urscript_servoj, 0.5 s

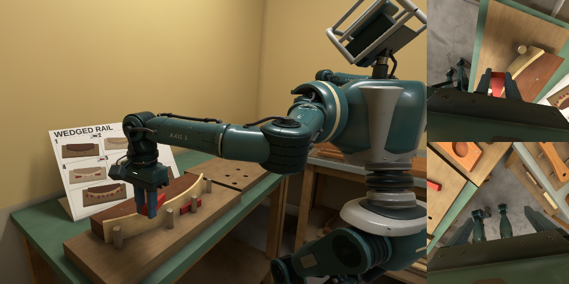R joints 107 42 -89 113 -73 96 -108, 391 -143 251, 0 0 -100, 0 -100 0, 110. L joints 97 135 -92 89 86 -92 81, 40 693 126, 1 0 -100, 79 61 1, 29. Torso joints 333. Base. Camera -487 716 437, 91 -33 -26, -34 -94 2
servoj([1.8651, 0.7328, -1.5477, 1.9785, -1.2813, 1.6833, -1.8764]) # right
rq_move(0) # right
servoj([1.6869, 2.3594, -1.6105, 1.5462, 1.4972, -1.6044, 1.4116]) # left
rq_move(189) # left
set_torso([0.333])
set_base([0.000, 0.000, 0.0000])

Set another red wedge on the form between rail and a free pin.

servoj([1.8659, 0.7315, -1.5476, 1.9777, -1.2807, 1.6841, -1.8759]) # right
servoj([1.7269, 2.3632, -1.6599, 1.5462, 1.4617, -1.5799, 1.4118]) # left
rq_move(255) # left
